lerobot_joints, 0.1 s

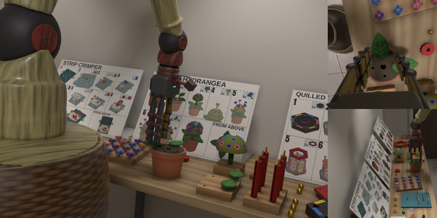R joints -10 10 35 106 8 30 -104, 481 100 120, -3 6 -100, 95 30 -1, 49. Torso joints 256. Base. Camera -255 -707 412, 67 72 -19, 74 -66 8
{"j1.pos": -10.0, "j2.pos": 9.6, "j3.pos": 34.8, "j4.pos": 106.3, "j5.pos": 7.7, "j6.pos": 30.2, "j7.pos": -104.4, "grip.pos": 37, "t1.pos": 255.8, "forward.pos": 0.0, "left.pos": 0.0, "turn_left.pos": 0.0}

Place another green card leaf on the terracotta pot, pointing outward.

{"j1.pos": -5.3, "j2.pos": 11.4, "j3.pos": 33.6, "j4.pos": 104.1, "j5.pos": 6.6, "j6.pos": 31.5, "j7.pos": -93.0, "grip.pos": 37, "t1.pos": 255.8, "forward.pos": 0.2, "left.pos": 0.1, "turn_left.pos": 0.0}
